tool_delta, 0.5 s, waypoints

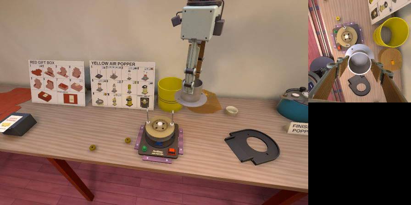R 135 269 458, 1 100 1, 46 -1 89, 77. Base. Camera 545, -2 62 78, 100 3 0

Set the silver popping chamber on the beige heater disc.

R593409511502501551491 B500500500
